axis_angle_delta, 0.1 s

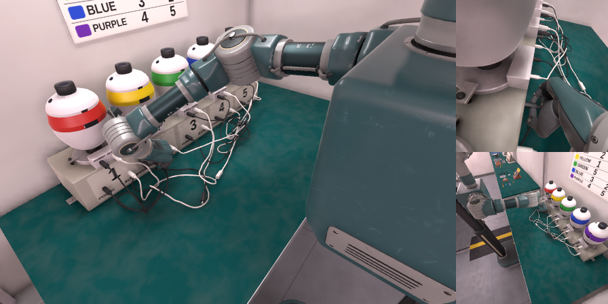R 626 -6 34, 43 5 -90, -19 -97 -15, 1, tips 13 35 106, 18 56 109, 6 46 62, -10 43 56, -22 42 51. Base. Camera 63 287 538, 51 -59 -62, -77 -64 -3

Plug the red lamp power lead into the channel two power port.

position: -0.1 -0.1 0.0; rotation: -0.30 0.79 -0.54 0.1; gripper: 0.2; thumb: 0.0 0.0 -0.1; index: 0.0 0.2 0.0; middle: 0.0 0.0 0.0; ring: 0.0 0.0 0.0; little: 0.0 0.0 0.0
base: 0.0 0.0 0.0
